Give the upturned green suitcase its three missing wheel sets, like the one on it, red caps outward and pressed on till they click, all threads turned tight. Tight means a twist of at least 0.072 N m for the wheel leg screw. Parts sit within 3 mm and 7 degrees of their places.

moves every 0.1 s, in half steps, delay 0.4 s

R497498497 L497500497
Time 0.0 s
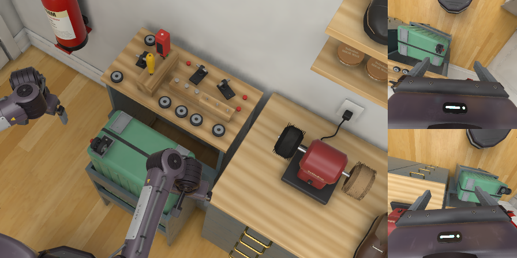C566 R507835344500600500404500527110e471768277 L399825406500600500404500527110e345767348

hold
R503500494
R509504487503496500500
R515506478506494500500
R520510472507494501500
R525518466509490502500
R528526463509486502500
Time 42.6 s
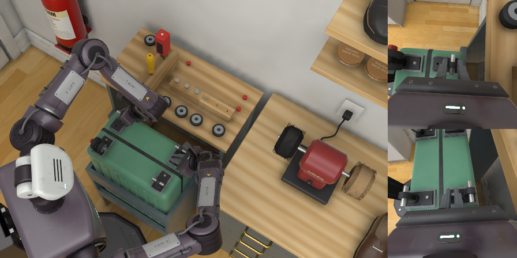C566 R496911404440570538553500585008e518817313 L445908449449582527553505584023e433798444

R497508500 L499504499501500487500
L499504499500500489500
L497502497
L497502497
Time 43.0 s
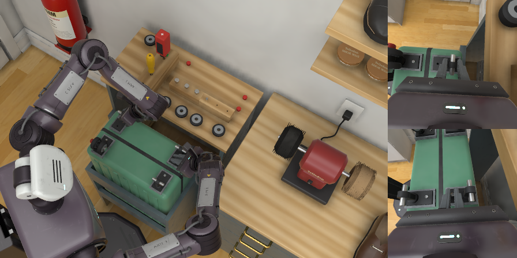C566 R496913404439570538553500585008e517818314 L445909449452584527554503584023e430797446

hold
hold
R499504499500500497512 L497500497500500500514
hold
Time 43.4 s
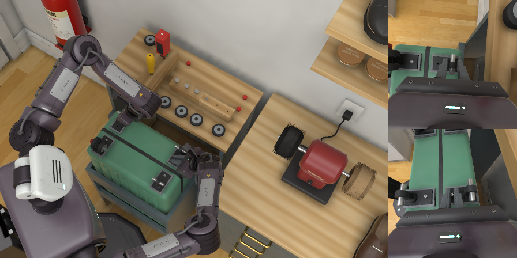C566 R496913404439570538553500585008e517819314 L445909449457586527554500584023e427796448

hold
hold
hold
hold
R498492496 L500494497
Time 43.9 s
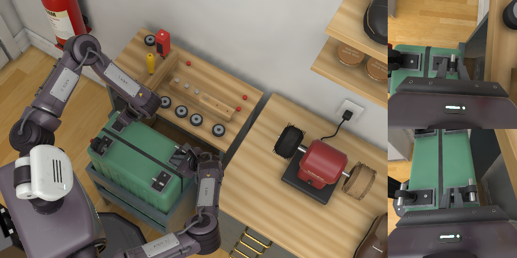C566 R496913404440571538553500585012e517819314 L445909449458586527554500584036e427796448

R503484494 L501486496
R508470491500502500500 L508472494500502500500
R512452484496506499500 L520456493499506499500
R519434471490516496500 L541444497497514497487
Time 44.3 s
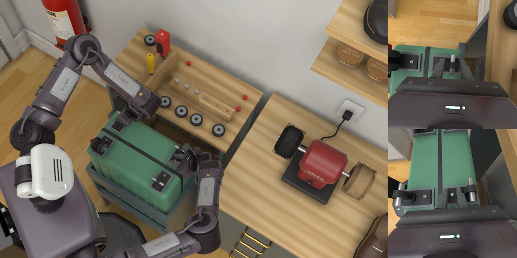C566 R496914404440571538553500585020e517818314 L445910449457586527554500584037e427796448

R525420458483528492500 L565440500496526496500e519462479
R530412446475540488500 L589440503497540494500e528458472
R534408439472548486500 L608442507495550493500e534466469
R533410438474550487500 L616448509497554494500e535472467
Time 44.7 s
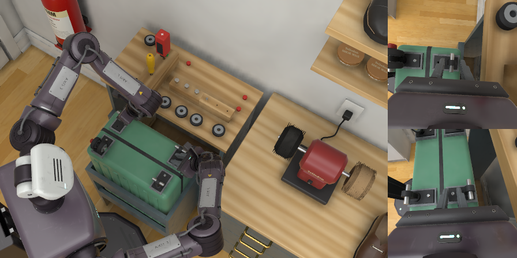C566 R498906402442572538556501583020e520810307 L448902448459587528557500582037e426791447

R530414441477550487500e490430440 L617452512500556494500e538476464
R528426449483544489500 L619456512503558494500e539480463
R520448464488532492500 L618460510504558496500e541486461
R510470480493518496500 L618466510507556498500e543492458
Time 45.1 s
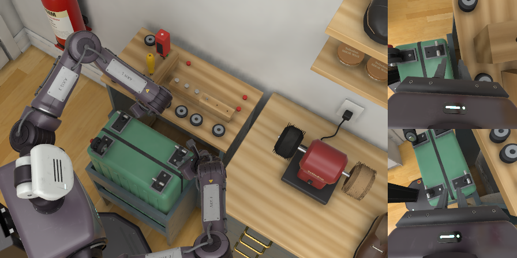C566 R505886390462584540580508560020e522793290 L469890450473590535580500560024e432783440

R502488491 L619470512511556500500e544506464
L617478512514554499500e541522473
R499500499500500500500 L609484511516552501500e537538483
L590494509516542501500e531546490
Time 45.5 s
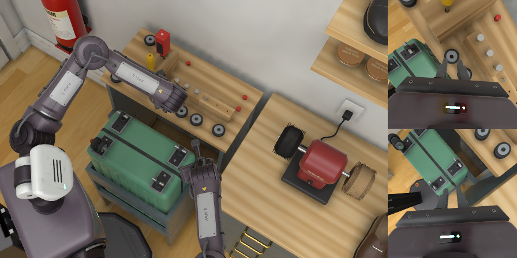C566 R511872381480590538594507533020e520784282 L496881452493589545598498521024e440779432

L560506506511530500500e524542495
L533512503506518500500e515534498
L511510502503506500500e507526501
L500506500e507520501
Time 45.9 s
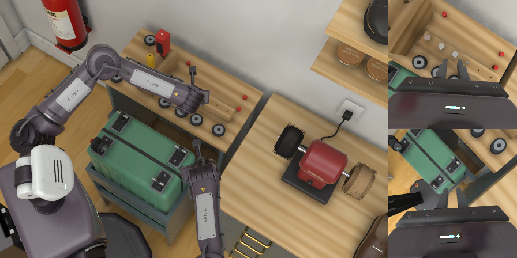C566 R511872380481590538595507532020e520784281 L521876455511584553598499481024e448785428

hold
hold
hold
L497500500
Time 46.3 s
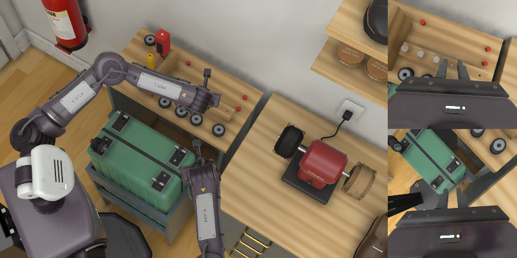C566 R511872380481590538595507532020e520784281 L528878456517582554595501470024e450790428

hold
R497498500 L496500502
hold
R497498500 L496500499
hold
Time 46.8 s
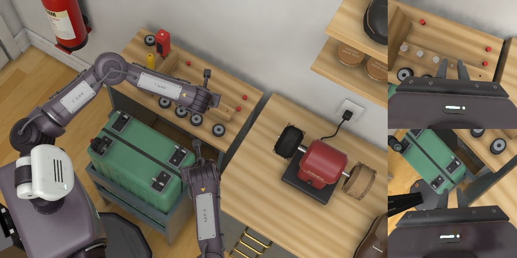C566 R511872380481590538595507532020e520784281 L528879456517582555595500470024e450790428

hold
L497498500
L497502500
L499508499
L499514499501502499500e504524504
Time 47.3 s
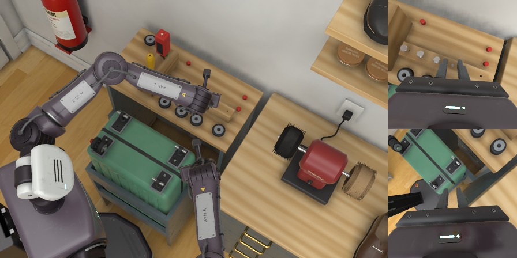C566 R511872380481590538595507532020e520784281 L528879456517582555596500470024e450790428

L500516500e503526506
L497514500e507522501
L499506499
L496502499500500500476
hold
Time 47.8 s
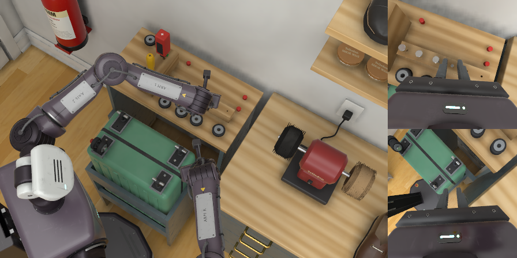C566 R511872380481590538595507532020e520784281 L528882456517582555595500470024e450793430

hold
L499498499
hold
hold
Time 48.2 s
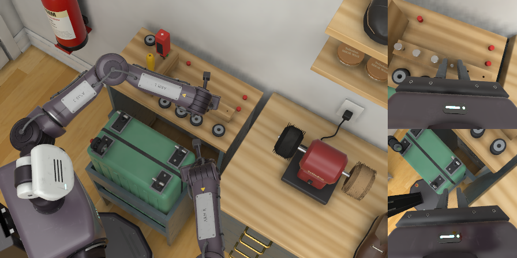C566 R511872380481590538595507532020e520784281 L528883456518582555595500470024e450794430

hold
hold
L497494500
L496486499
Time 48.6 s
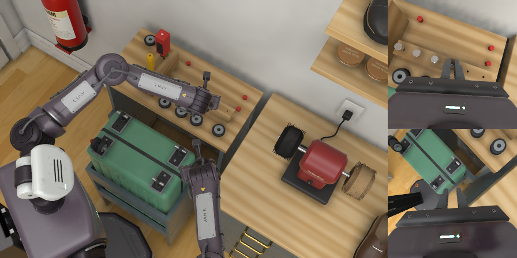C566 R511872380481590538595507532020e520784281 L528883456517582555595500470008e450794430

L489478498499494499500
L473474494493486499500
L447484490487472496500
L417502484481454497500
L396520480477440498500e473500524
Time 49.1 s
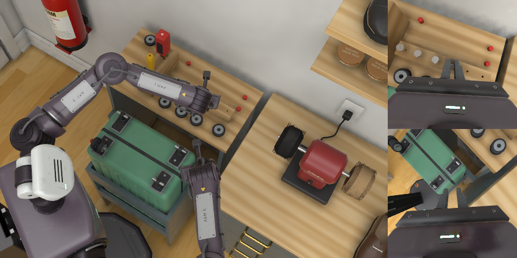C566 R511872380481590538595507532020e520784281 L527881456517582555596499471008e449793430

L382532478477430498500e474484517
L374536477480424501500e476474511
L373534476483422504500e478478509
R499500499 L373534476489422506500e479488511
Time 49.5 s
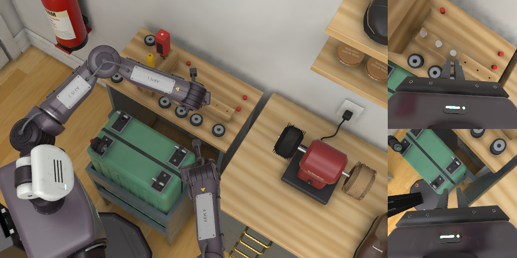C566 R511872380481590538595507532020e520784281 L511881453503588547600495503008e443791436

L371534474495422512500e478508518
L373532476498422514500e480512519
L373532476504422517500e480516519
L377532474507426520500e484516515
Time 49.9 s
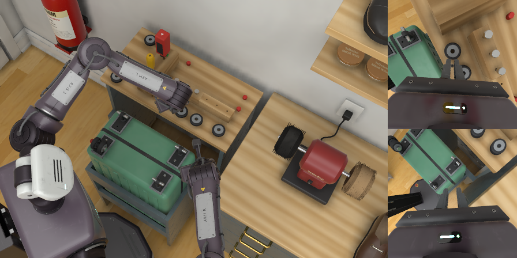C566 R511872380481590538595507532020e520784281 L484889448479593531582499557008e436786439

L381534475509432522500e489520512
L404538480512444519500e493530513
L431546486509460514500e502540510
L460548490505478510500
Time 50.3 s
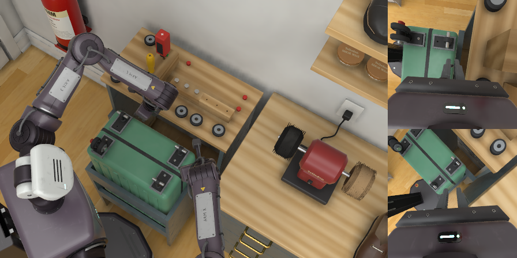C566 R511872381481590538595507532020e520784282 L457896443456589513536505593008e430789444

L483542495502492504500
L496528499
L499512499
hold
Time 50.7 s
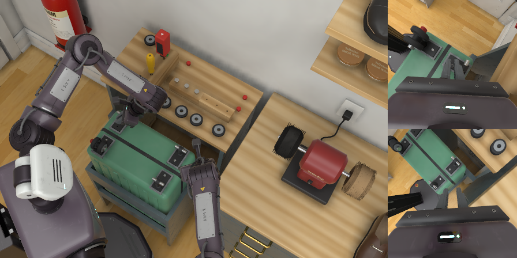C566 R511872381481590538595507532020e520784282 L441906440443582502505501600008e429796446

hold
hold
hold
hold
